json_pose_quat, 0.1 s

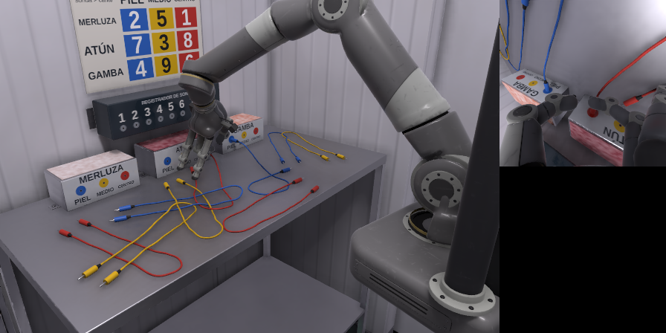R 734 118 69, 39 -36 -85, -17 87 -45, 16, tips 0 -21 157, 30 125 157, 0 19 160, -30 125 157. Base. Camera -266 682 475, 76 -52 -39, -58 -82 -2
{"arm": {"position": [0.734, 0.118, 0.069], "rotation": [0.175, -0.129, 0.952, -0.215], "gripper": 0.016, "thumb": [0.000, -0.021, 0.157], "index": [0.030, 0.125, 0.157], "middle": [0.000, 0.019, 0.160], "ring": [-0.030, 0.125, 0.157]}, "base": [0.000, 0.000, 0.000]}

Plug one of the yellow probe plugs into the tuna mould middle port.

{"arm": {"position": [0.710, 0.117, 0.066], "rotation": [0.175, -0.134, 0.950, -0.223]}}
